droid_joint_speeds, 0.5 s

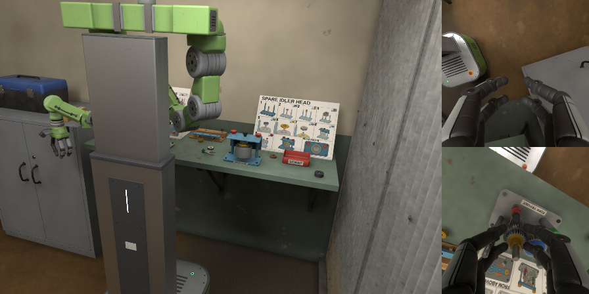R joints -51 2 44 73 119 145 54, 387 156 99, 11 6 -99, -46 89 0, 25, tips 19 -21 146, 18 20 146, -18 21 146, -18 -21 146. L joints 80 -19 55 65 137 125 -54, 146 572 -12, 0 0 -100, 34 94 0, 24, tips 19 20 146, 18 -20 147, -18 -20 147, -18 19 147. Torso joints 731. Base. Camera -989 -559 626, 89 25 -37, 28 -96 4

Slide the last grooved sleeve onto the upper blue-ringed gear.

[0.00, -0.03, 0.21, -0.09, -0.17, 0.20, -0.17, 0.73, 0.000, -0.011, 0.000, 0.000, 0.011, 0.001, 0.000, 0.010, 0.000, 0.000, -0.009, 0.000, 0.00, 0.00, 0.00, 0.00, 0.00, 0.00, 0.00, 0.81, 0.000, 0.000, 0.000, 0.000, 0.000, 0.000, 0.000, 0.000, 0.000, 0.000, 0.000, 0.000, 0.000, 0.000, 0.000, 0.000]
